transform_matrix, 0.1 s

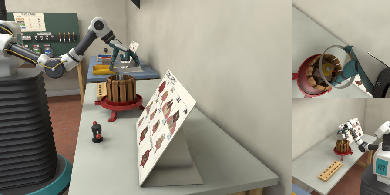R 635 -351 256, 0 0 -100, 100 -9 0, 96, tips 13 -12 123, 23 122 116, 4 123 121, -10 41 66, -21 39 60. Base. Camera 475 -1412 454, 24 91 -33, 97 -26 0
matrix: 0.090 0.996 0.004 0.635 0.996 -0.090 0.004 -0.351 0.004 0.003 -1.000 0.256; gripper: 0.096; thumb: 0.013 -0.012 0.123; index: 0.023 0.122 0.116; middle: 0.004 0.123 0.121; ring: -0.010 0.041 0.066; little: -0.021 0.039 0.060
base: 0.000 0.000 0.000

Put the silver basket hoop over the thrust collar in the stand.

matrix: 0.090 0.996 0.004 0.635 0.996 -0.090 0.002 -0.350 0.002 0.004 -1.000 0.258; thumb: 0.015 -0.033 0.112; index: 0.024 0.130 0.110; middle: 0.002 0.137 0.114; little: -0.021 0.039 0.059
base: -0.020 -0.006 -0.035
